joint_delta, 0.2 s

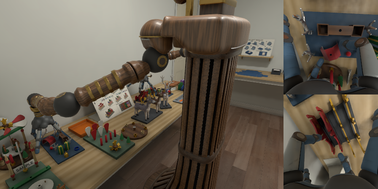R joints 64 84 -107 99 76 -68 -77, 693 -413 116, 13 1 -99, -43 90 -5, 86, tips 0 -53 179, 146 0 157, 0 52 179, -146 0 157. L joints 65 69 -93 71 75 -79 50, 709 567 53, 1 -7 -100, -73 -68 4, 83, tips 0 52 179, 146 0 158, 0 -51 179, -146 0 157. Torso joints 381. Base. Camera -368 931 711, 58 -74 -35, -79 -61 -2

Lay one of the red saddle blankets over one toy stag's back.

R500500500499500500500501i500500500m500500500r500500500 L498492498493492508497499i500500500m500500500r500500500 B500500500
